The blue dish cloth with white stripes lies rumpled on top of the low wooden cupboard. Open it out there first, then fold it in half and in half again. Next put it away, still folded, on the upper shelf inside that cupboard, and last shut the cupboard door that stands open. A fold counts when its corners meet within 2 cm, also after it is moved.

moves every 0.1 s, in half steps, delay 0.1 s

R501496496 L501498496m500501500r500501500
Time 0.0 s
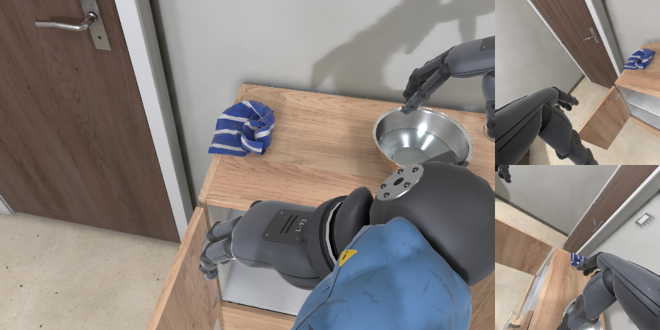C550 R572604360500600500414500552096t517487622i529606624m506607625r482607621e640616359 L507601297500600500586500448096t517513622i529394623m506393625r482393621e487562217

R496500501t500506502i499494501m500494500r501494500 L502500500502502500500t500495502i499506501m500506500r501506500
R487504505502502500500t500511502i499489501m500488500r501488500 L501504504504506501500t500489502i499511501m500512500r501512500
R470510514502504502500t500511501i499489501m500488500r501488500 L502514511507510504500i499511501m500512500r501512500
R454516523502506502500t500512500i499488500m500488500r501489500 L504522519511516506500t500489500i499512500m500512500r501512500
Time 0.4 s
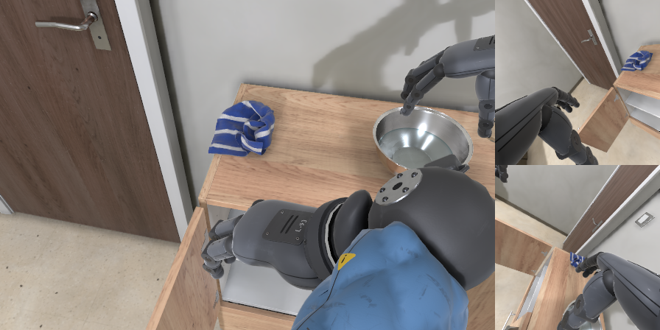C550 R570605361500600500415500552087t517495624i528597625m506599625r483598621e640616359 L507602298499600502584501446087t517506624i528403625m506401625r483402621e486562217

R442524535504510503500t500510500i499488500m500488500r501488500 L507530528513522507500t500490500i499512500m500512500r501512500
R430530541505512505500t500511500i499489500m500488500r501488500 L506536532515526507500t500490500i499511500m500512500r501512500
R424532542505512505500t500513500i499489500m500488500r501488500 L505538534517528508500t500488500i499511500m500512500r501512500
R424532543505512505500t500512500i499488500m500488500r501488500 L507538534519528508500t500489500i499512500m500512500r501512500
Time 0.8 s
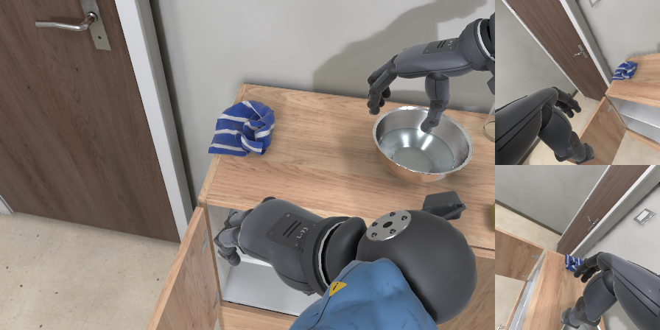C550 R554613371497600503420496559057t517510624i527582625m506583625r484582621e634615363 L508611307495599514571514431058t517492624i527418625m506418625r484418621e481567219

R424532543505510505500t500510500i499488500m500488500r501488500e461494519 L507538534519528508500t500490500i499512500m500512500r501512500
R424532543505512505500t500509500i499490500m500489500r501489500e467484514 L505538534519528508500t500491500i499512500m500512500r501512500e485516503
R424532543505512505500t500509500m500495500r500495500e465478513 L505540534519528508500t500491500i499512500m500512500r501511500e476534507
R417534548507514506500t500499500i500498500m500499500r500497500 L505540534519528508500t500490500i499506500m500505500r500505500
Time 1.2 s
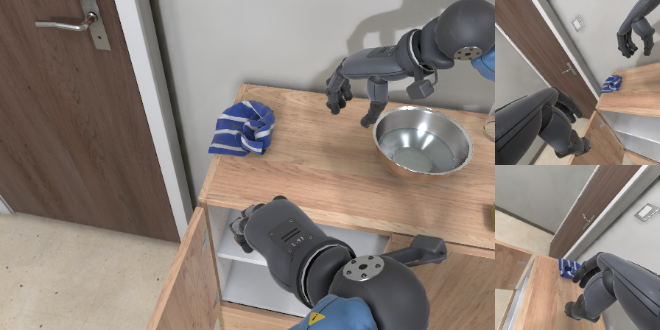C550 R540619379495600505424493565034t517520624i526570625m506570625r485570621e628614366 L509619315493596527556526421034t517482624i526431625m506430625r485431621e478571219

R409538555507514506500t500508498i499493498m500496499 L503540537517528508500t500489500i500505500m500505500r500504500
R419532549505512505500t500502500i500499500m500498500 L503536537517528508500t500495499i500504499m500502499r500502500
R426530542505512507500t500507499i500496500e445480511 L507538534518530510500t501486496i499510497m500507498
R424532542505512507500t501513497i500494499m500497499e443476509 L507540534518530510500t500498500i500500499m500501500
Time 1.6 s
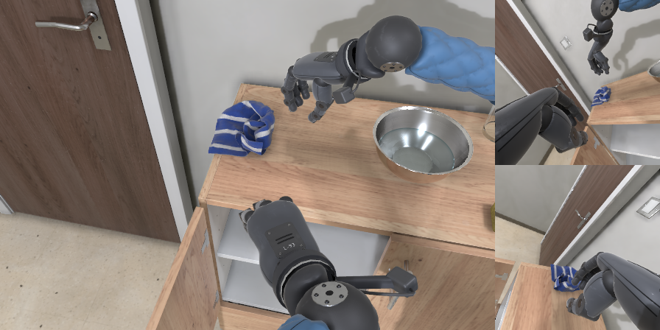C550 R519629392493599510432488572025t517526623i525566625m506568625r485569621e615608369 L510629325495590542533542415015t517470623i525440624m506437624r486436621e471583223

R424530543505512505500t500499500i500502500m500501500e435472507 L505540536519528508500t500492498i500503499m500502500
R421530545505512505500t500496501m500501500 L503540535519528506500t499504502i500495502m500498501
R421530545505512505500t499493502 L503538535519528508500
R424534543505512505500e418482500 L503540535517528508500
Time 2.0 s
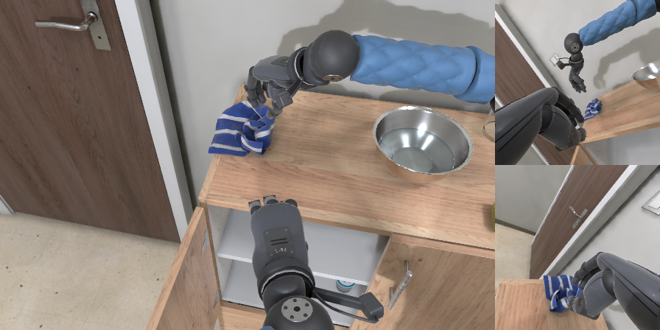C550 R504635401491599513438484577024t517527623i525567624m506568624r485569621e604604370 L511637333499585553514553416011t517466623i525439624m506438624r486437621e467594225

R429530538505510505500e424480494 L505536534517526508500
R438522534505510505500e426486493 L505530527515522507500
R452516527503508505500e440492492 L502522521511518504500
R468508516503504505500e460496494 L501514513507512504500
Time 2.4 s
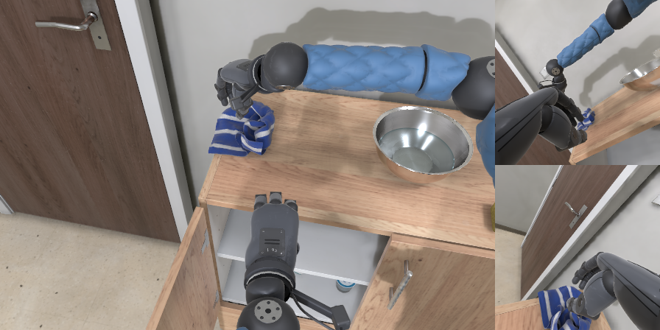C550 R489642410490598516444481581026t517526624i525568625m506568624r485569621e588601370 L512645340505578562496562422015t517469624i525437625m506438624r486437621e464608228

R484504507e474500497 L501508504505506503500
L502500500
hold
hold
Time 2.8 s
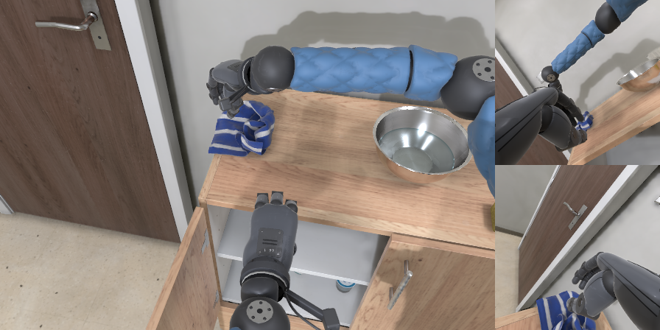C550 R486644412488598517446479581026t517526624i525568625m506568624r485569621e583600369 L512647342507577564491564424015t517469624i525437625m506438624r486437621e464613228

R501496496500502500500
hold
L501496496
L501492496
L501492496
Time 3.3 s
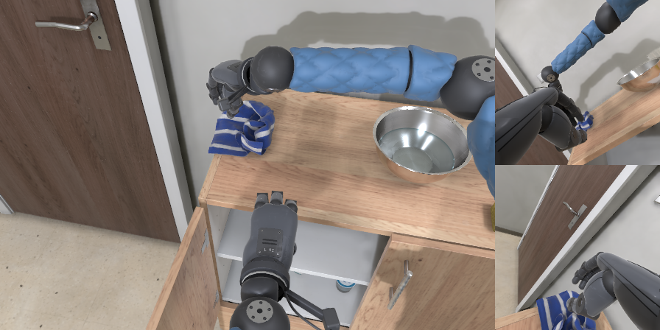C550 R486644412489598517446479582026t517526624i525568625m506568624r485569621e583600369 L512647342507577564491564424015t517469624i525437625m506438624r486437621e464613228

hold
hold
hold
R498508498e489492496 L500508498500500498500e492560500
R498528500e483488492 L500526498e485632501
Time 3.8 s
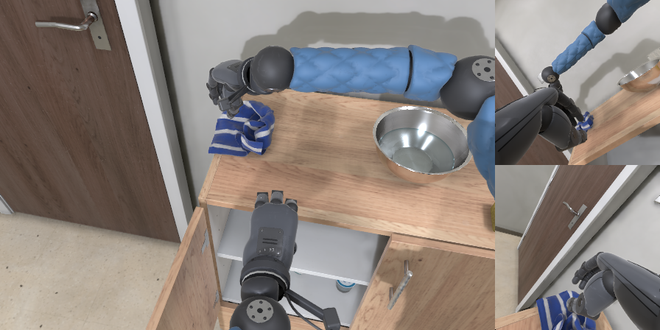C550 R486644412489598517446479582026t517526624i525568625m506568624r485569621e583600369 L512646342507577564491564424015t517469624i525437625m506438624r486437621e464613228

R496542499e483496492 L496542497e491668504
R500538498e487504495 L498540498500500500500e504668509
R505524497e491506496 L505528497e518650512
R506506493e493496494 L505512495502500502500e530618512
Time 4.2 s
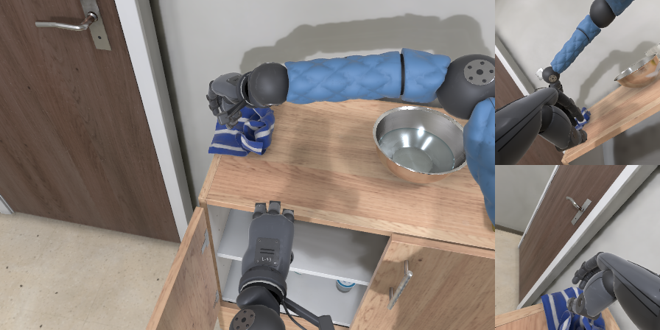C550 R485653413489598517446479582026t517526624i525568625m506568624r485569621e581599367 L512655342508577563492564423015t517469624i525437625m506438624r486437621e464653230

R505492495e491490492 L503498495e527568506
Le514524503
R501498496
L500500500
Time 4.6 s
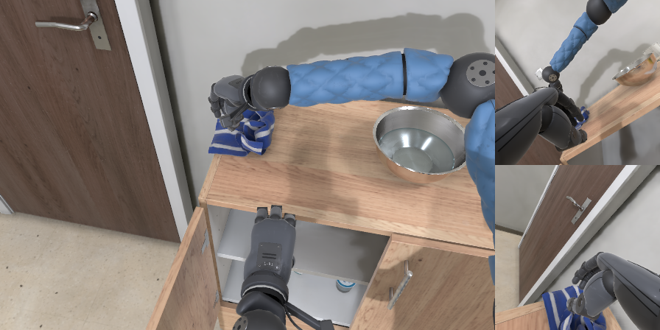C550 R486653412488598518446479582026t517526624i525568625m506568624r485569621e582597366 L512656342507577564492564424015t517469624i525437625m506438624r486437621e467661231

hold
R500504500 L496500497502500500500
R495518505 L490506500504500501500
R487538512 L477514503506500499500
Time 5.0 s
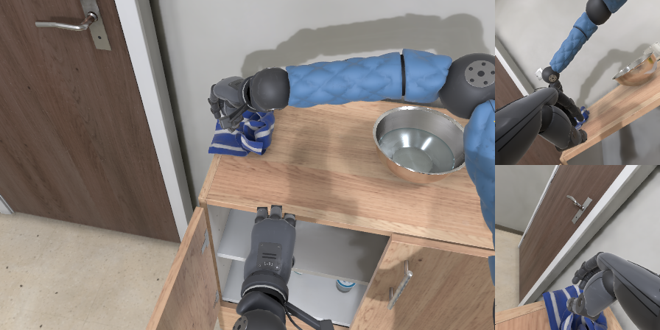C550 R486654412488598517446479582026t517526624i525568625m506568624r485569621e581597366 L512656342507576564492565424015t517469624i525437625m506438624r486437621e467662230

R480558518 L464522507509502498500
R479566520 L462524506509502498500
R482562517 L468520506508500500500
R490546508 L481510502506500499500
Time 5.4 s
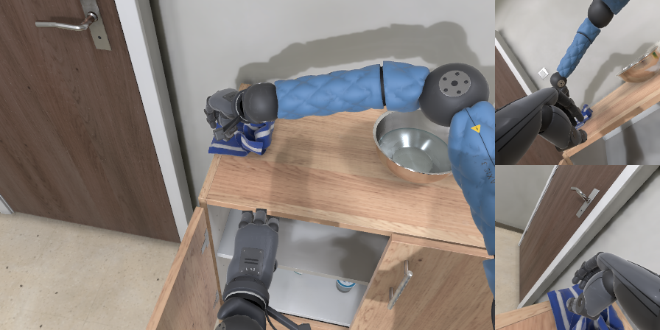C550 R482666416489598517446480582026t517526624i525568625m506568624r485569621e574603367 L505661344508573568492569428015t517469624i525437625m506438624r486437621e466665227

R498532502 L492502500
R500520498 L498498498
R500512498
R500504498 L500498498
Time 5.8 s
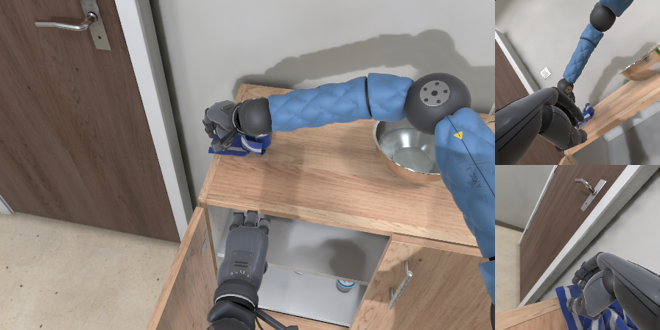C550 R480675418488598517446479582026t516526624i525568625m506568624r485569621e571607368 L502663345509571570492571430015t517469624i525437625m506438624r486437621e466667225

hold
hold
R502504498t501499500
hold
R503504495500498500500 L501498496
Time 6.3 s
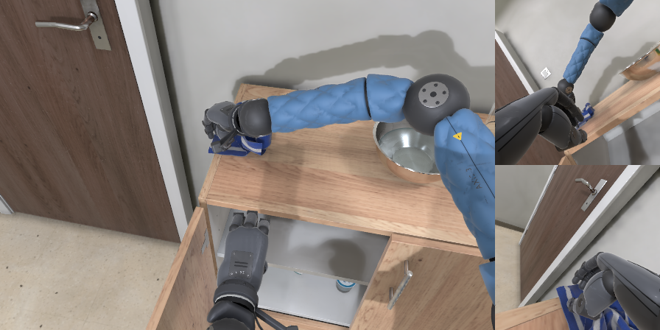C550 R480675418488598517446479582026t516526623i525568625m506568624r485569621e571607368 L502663345509571570492571430015t517469624i525437625m506438624r486437621e466667225

R504504489500494500500t502499500 L501500496
R506504481500488500500 L501504496
R508504471500480500500t502497501 L501506496
R514504462502474500500t501496501 L501508494
